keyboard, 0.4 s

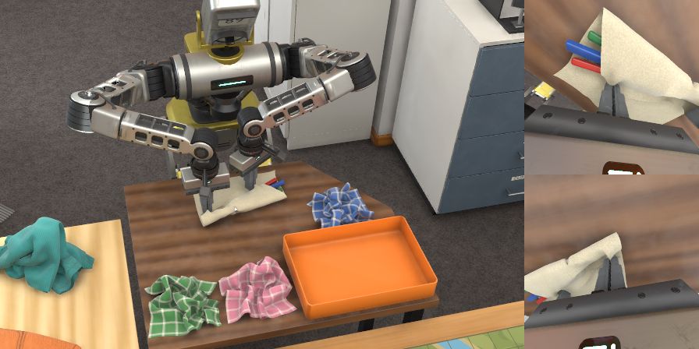R -111 1331 1342, 0 100 1, -96 0 -28, 2. L -1 1349 1448, 0 100 0, -67 0 -74, 2. Base. Camera 2164, 1 67 74, 100 -2 0

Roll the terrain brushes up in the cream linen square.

R> d2 r8 s6 z3 L> d5 r26 s6 e2 z2
